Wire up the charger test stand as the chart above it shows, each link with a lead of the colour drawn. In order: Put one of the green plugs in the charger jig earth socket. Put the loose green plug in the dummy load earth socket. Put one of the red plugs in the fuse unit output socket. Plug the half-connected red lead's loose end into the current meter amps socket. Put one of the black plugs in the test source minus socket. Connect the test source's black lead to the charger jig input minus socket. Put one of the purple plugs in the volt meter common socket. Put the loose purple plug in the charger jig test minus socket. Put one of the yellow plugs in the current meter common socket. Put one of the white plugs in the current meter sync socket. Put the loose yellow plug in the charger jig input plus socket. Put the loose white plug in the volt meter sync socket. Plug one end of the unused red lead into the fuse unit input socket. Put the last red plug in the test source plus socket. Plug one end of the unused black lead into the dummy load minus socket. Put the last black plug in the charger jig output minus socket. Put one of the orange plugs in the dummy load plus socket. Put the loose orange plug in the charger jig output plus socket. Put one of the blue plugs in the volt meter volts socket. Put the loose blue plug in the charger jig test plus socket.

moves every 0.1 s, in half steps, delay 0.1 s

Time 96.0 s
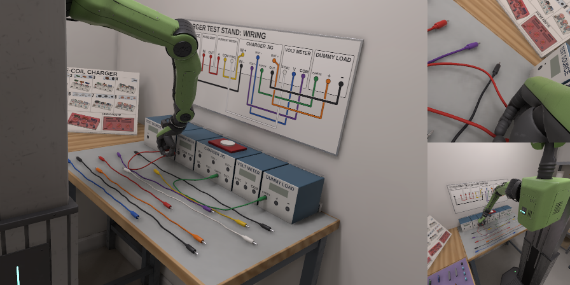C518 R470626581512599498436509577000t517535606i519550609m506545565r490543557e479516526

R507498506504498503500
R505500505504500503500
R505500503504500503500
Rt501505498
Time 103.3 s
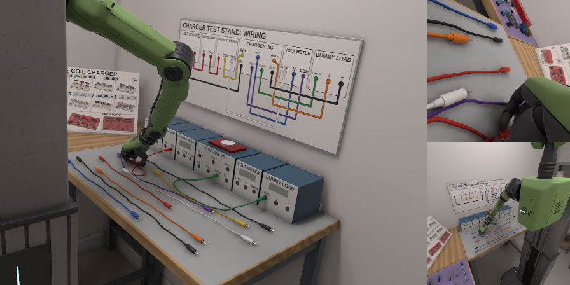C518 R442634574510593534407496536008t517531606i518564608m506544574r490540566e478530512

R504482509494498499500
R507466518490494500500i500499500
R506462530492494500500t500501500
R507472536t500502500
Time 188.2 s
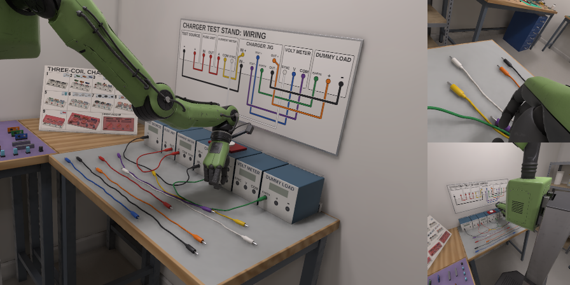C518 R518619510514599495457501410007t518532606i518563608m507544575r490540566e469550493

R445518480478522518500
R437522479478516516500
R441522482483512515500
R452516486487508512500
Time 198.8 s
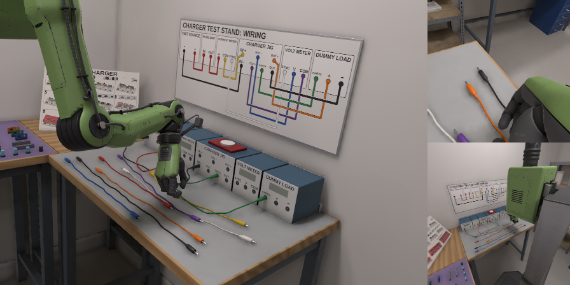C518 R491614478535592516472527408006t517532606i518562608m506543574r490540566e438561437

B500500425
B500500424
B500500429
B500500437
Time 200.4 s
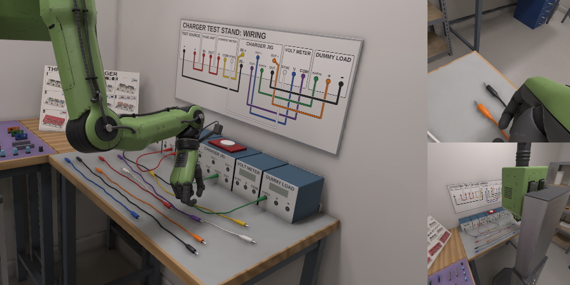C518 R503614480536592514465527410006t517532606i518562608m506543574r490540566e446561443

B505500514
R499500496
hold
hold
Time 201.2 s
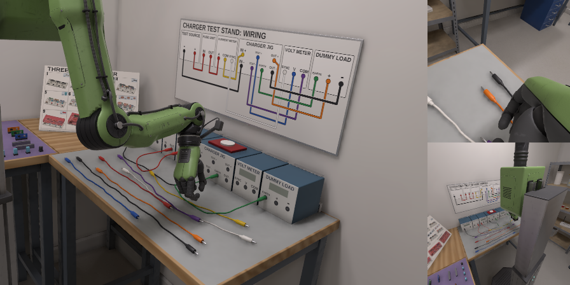C518 R503615484535593514466526410006t517532606i518562608m506543574r490540566e447561446

R471546523494514519500
R472544527494512519500
R474536525494510517500
R477528520495508513500
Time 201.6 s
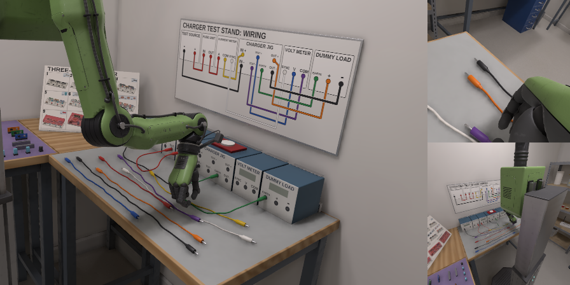C518 R497624488523597507455517412006t517532606i518562608m506543574r490540566e447563457

R486516509
R493506505500502502500
hold
hold
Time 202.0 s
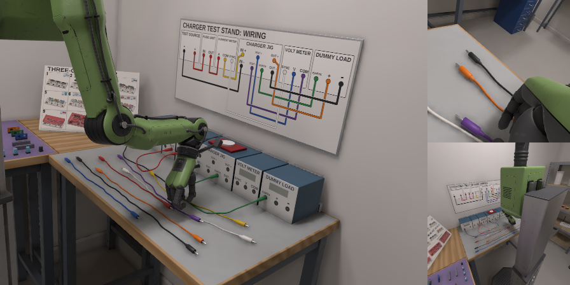C518 R495626490520598505453515413006t517532606i518562608m506543574r490540566e447563460

R504506499497502504500
R509512498492502507500
R511518496492504509500
R511520496490504508500
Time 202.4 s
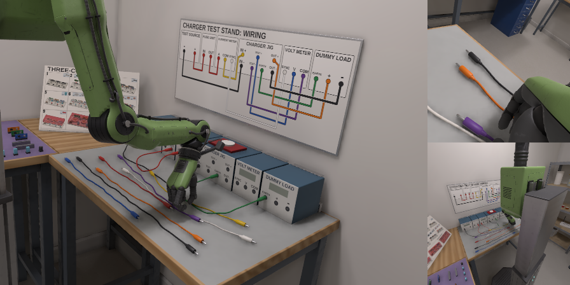C518 R496629489517599501451509413006t517532606i518562608m506543574r490540566e450562463

R511522496492504509500
R507520495492504507500
R505518495495504505500
R502516498497502504500
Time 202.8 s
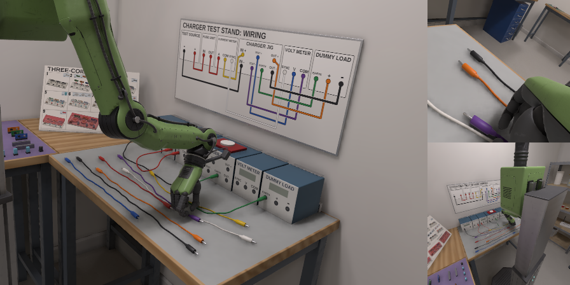C518 R497633488512599496448502414006t517532606i518562608m506543574r490540566e454561468

R500516500499502504500
R498512500
hold
R500502500500500500500i500501500
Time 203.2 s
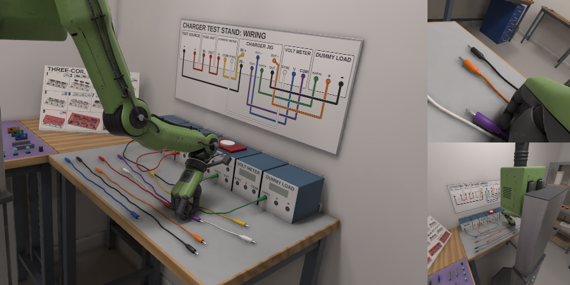C518 R497635488510599495448501415006t517532606i518561607m506543574r490540566e455560469

hold
hold
Rt500504501i500497501
Ri500496501
hold
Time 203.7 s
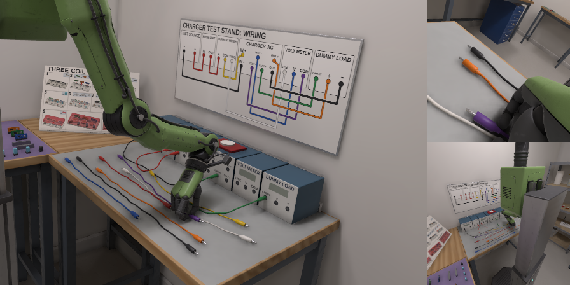C518 R497635488510599495447501415003t517534606i518560608m506543574r490540566e455560470

Rt500502500i500495500
Rt500502500i500495500
hold
Rt500502500i500500501
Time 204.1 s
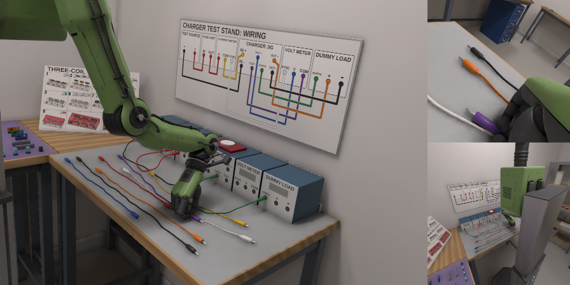C518 R497635488510599495447501415000t517537606i519556608m506543574r490540566e455560470

Rt500502500i500501500
Rt500503500
Rt500504500
hold
Rt500504500
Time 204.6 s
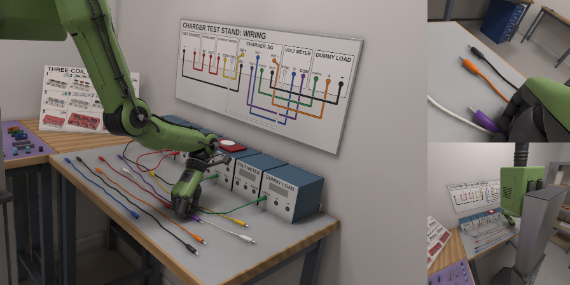C518 R497635488510599495448501415000t517539606i519557608m506543574r490540566e455560470

hold
Rt500499500
Rt501502498i501496498m500500499r500500499
Rt501505497i501494497m501500497r500500497
Rt501507496i501493496
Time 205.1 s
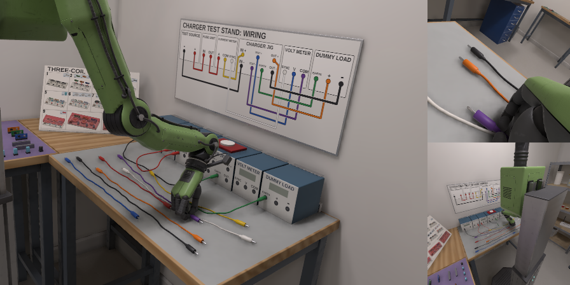C518 R497635488510599495448501415000t518540606i519556607m506544573r490540565e455560470

R504492501502498498500t501506497i501494498m500500497r500500497
R509480504505496495500t500503498i500497499m500500497r500500497
R527464506510486492500t500502499i500498499m500500497
R548452506514474491500i500498499m500500497r500500497
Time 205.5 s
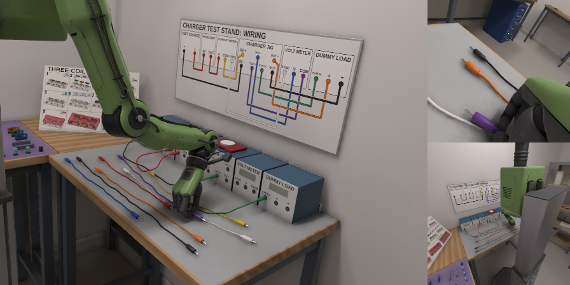C518 R500632489513599499451505413000t517540606i519555607m507544569r490540561e454561467

R572444507516462493500m500500497r500501498
R586446508515452497500m500500497r500501498
R580458506510450500500m500501498r500501499
R565472503508454502500r500501499
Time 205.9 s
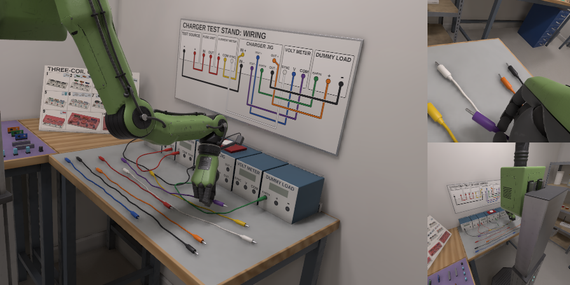C518 R516621491514598513480516403000t517540606i519556607m507544566r490541558e460558461

R547486500506462501500
R537496499504468501500
R520500500502480502500
R508500500
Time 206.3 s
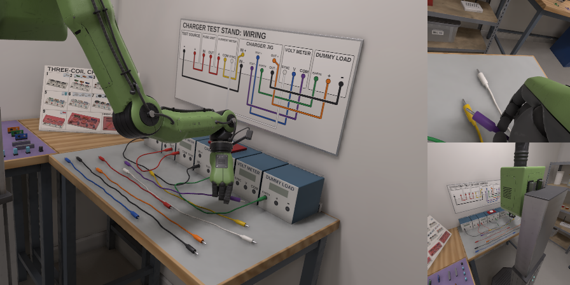C518 R523620491509598518502518402000t517540606i519556607m507545565r490542558e463557460

hold
hold
hold
hold
R507498506502488498500
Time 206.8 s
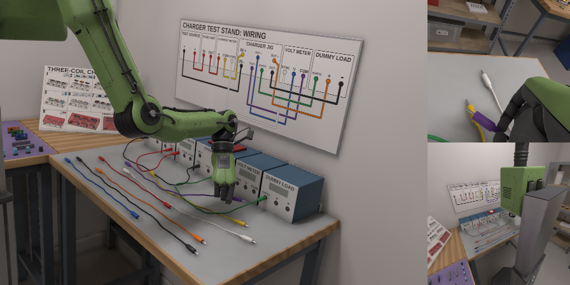C518 R523620491509598518503518402000t517540606i519556607m507545565r490542558e463557460

R512496513506472499500
R517496518509456498500
R516498520509448496500
R514502521509442496500
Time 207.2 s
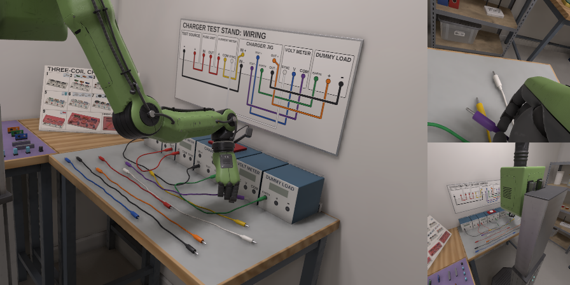C518 R526619494505597524524522405000t517540606i519556607m507545565r490542558e463557456

R513506525508440493500
R512506529506442493500
R513508533506446491500
R521518537506456493500
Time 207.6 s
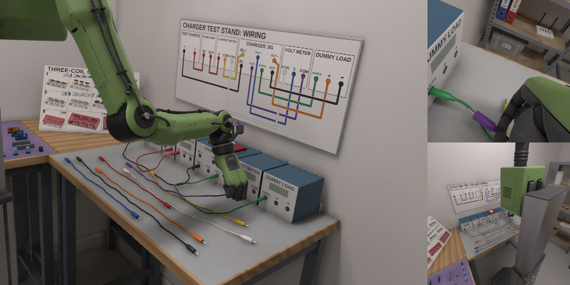C518 R528620499498596529561524424000t517540606i519556607m507545565r490542558e461557453

R527530538505468495500t501504499
R530528535504482499500t501504498i501496498m500500499r500500499
R525520528504494501500t501505497r500501499
R513510515t501506497i501495498m500500498
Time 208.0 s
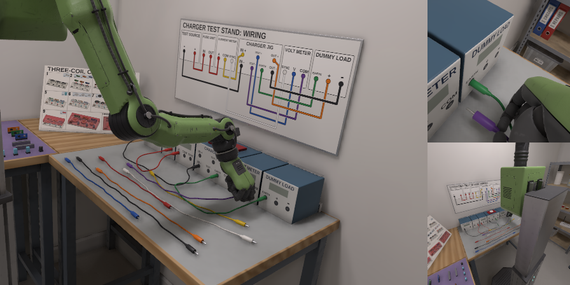C518 R533625507494595531575525439000t518540606i519556607m507545565r490542557e463557459

Rt500503499i500497499r500501499
R500498498
R500498498m500500501r500499500
Rr500499501
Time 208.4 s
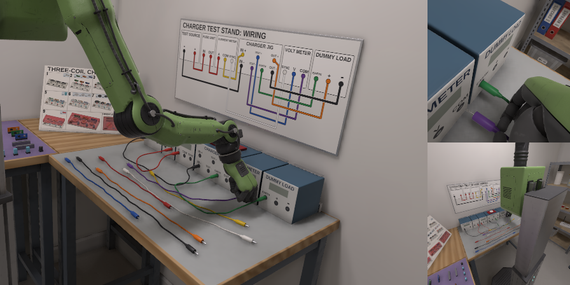C518 R535626508494594532575526439000t517540606i519556608m507545563r490543556e463557460

hold
R500500502m500500501
R499500506500498500500
R500500508
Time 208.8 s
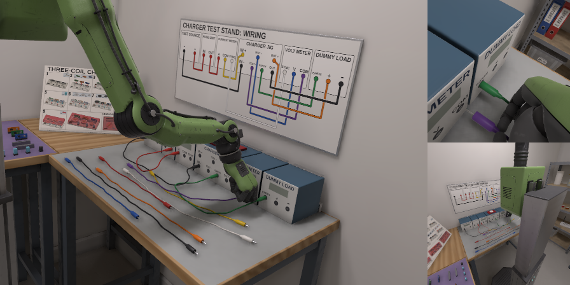C518 R535626508494594532575526439000t517540606i519556608m507545565r490542557e463557460

R503500507
R505500505
R505500505500500500500
R505500507
